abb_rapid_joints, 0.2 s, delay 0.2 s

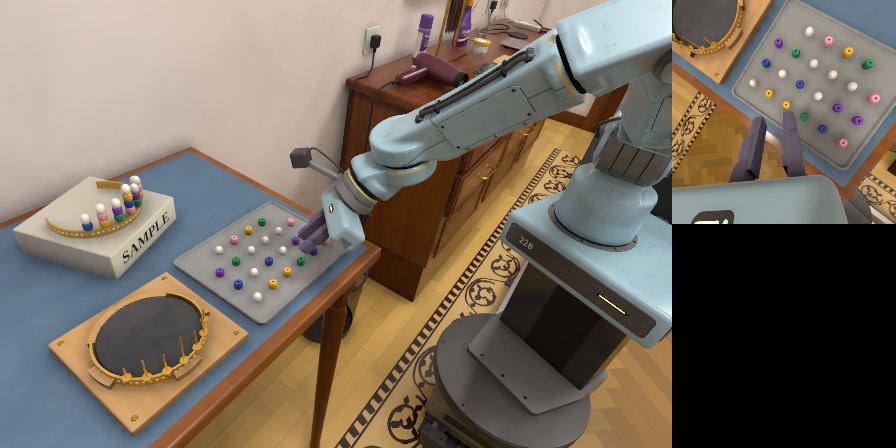R joints -21 50 -50 113 -52 -30 -85, 628 -167 870, 58 -27 -77, -42 -91 0, 20. Torso joints 476. Camera 905 257 1289, -49 -62 -61, -83 55 10
MoveAbsJ [-20.6,49.7,-49.8,113.1,-52.2,-29.7,-85.5], vmax, fine, tool0;
g_MoveTo 20.3;
Set_torso [475.9];

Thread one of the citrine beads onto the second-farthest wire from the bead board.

MoveAbsJ [-16.1,53.6,-48.0,109.6,-49.7,-42.8,-92.8], vmax, fine, tool0;
Set_torso [476.7];
